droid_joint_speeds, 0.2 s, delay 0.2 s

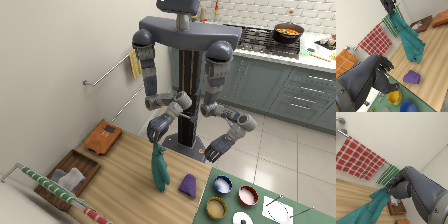R joints -39 36 -25 90 -56 -100 59, 496 58 1217, 52 -19 -83, 78 -29 55, 0, tips 15 39 125, 23 50 126, 4 48 125, -13 47 122, -28 49 109. L joints 38 5 14 112 53 -104 -67, 373 312 1083, 21 -15 -97, -79 56 -26, 47, tips 15 -16 125, 21 -78 125, 4 -78 125, -13 -78 122, -28 -80 109. Torso joints 782. Base. Camera 829 331 1899, -58 -33 -75, -44 90 -6

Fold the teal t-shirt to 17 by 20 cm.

[0.18, -0.31, 0.04, 0.25, 0.06, 0.15, -0.04, 1.00, 0.000, 0.000, 0.000, 0.000, 0.000, 0.000, 0.000, 0.000, 0.000, 0.000, 0.000, 0.000, 0.000, 0.000, 0.000, 0.00, 0.00, 0.00, 0.00, 0.00, 0.00, 0.00, 0.51, 0.000, 0.000, 0.000, 0.000, 0.000, 0.000, 0.000, 0.000, 0.000, 0.000, 0.000, 0.000, 0.000, 0.000, 0.000, 0.000, 0.000, 0.000, 0.00]
